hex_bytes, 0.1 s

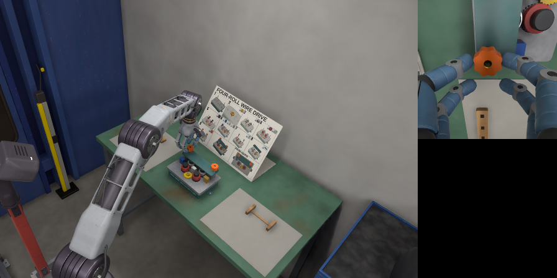R -8 1040 1155, 0 100 0, -68 0 -73, 32, tips 18 -24 146, 18 24 146, -18 24 146, -18 -23 147. Base. Camera 1156, 6 65 76, 100 -9 0

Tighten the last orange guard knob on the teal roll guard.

800800800800800800C9E80081A8008008188028007F2800800819800800800800
